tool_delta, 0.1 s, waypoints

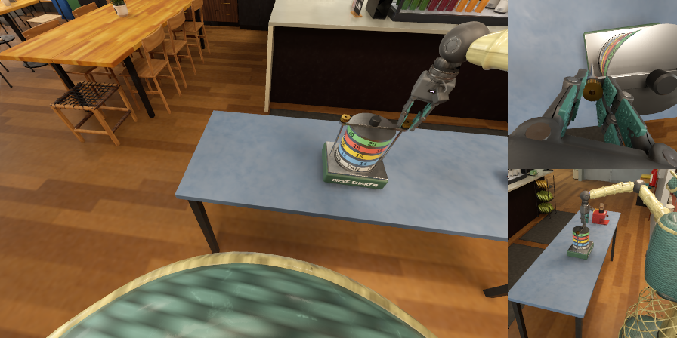R 507 429 561, 0 100 0, -84 0 54, 25. Base. Camera 701, 0 77 64, 100 0 0

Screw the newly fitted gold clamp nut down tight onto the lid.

R500501500500500584475 B500500500
